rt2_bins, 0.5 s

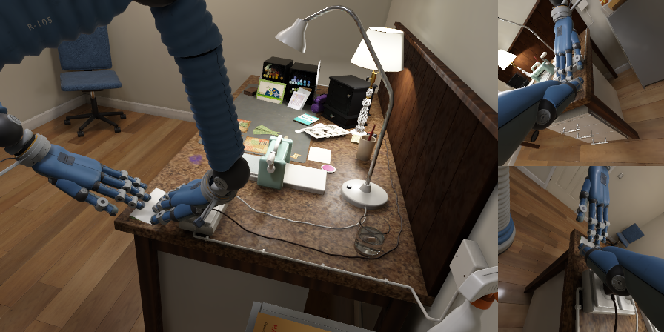R 569 -540 749, 19 -13 -97, 41 91 -4, 47, tips 92 165 118, 46 230 153, 7 246 161, -31 231 155. L 549 -197 757, 18 5 -98, -39 92 -3, 45, tips 92 -165 118, 47 -229 154, 8 -243 163, -30 -231 155. Camera -139 -806 1428, 85 17 -51, 24 -97 8

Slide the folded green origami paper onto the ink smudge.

0 128 128 128 128 127 128 181 128 128 128 129 128 129 128 127 130 128 128 128 116 134 110 128 128 129 180 128 128 128 128 128 128 127 127 128 128 128 128
